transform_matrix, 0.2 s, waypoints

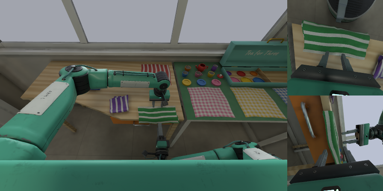R 399 -95 733, 100 0 1, -1 1 100, 54. L 524 -90 788, -4 0 -100, 1 100 0, 41. Base. Head 0 52. Camera 130 -1 1395, 61 0 -79, 0 -100 0
right matrix: -0.004 -0.008 1.000 0.399 1.000 0.012 0.004 -0.095 -0.012 1.000 0.008 0.733; gripper: 0.054
left matrix: -0.999 0.006 -0.039 0.524 0.006 1.000 -0.003 -0.090 0.039 -0.004 -0.999 0.788; gripper: 0.041
base: 0.000 0.000 0.000
head: -0.002 0.907

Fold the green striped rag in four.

right matrix: -0.004 -0.008 1.000 0.410 1.000 0.014 0.004 -0.096 -0.014 1.000 0.008 0.733
left matrix: -0.999 0.006 -0.038 0.524 0.006 1.000 -0.006 -0.091 0.038 -0.006 -0.999 0.779
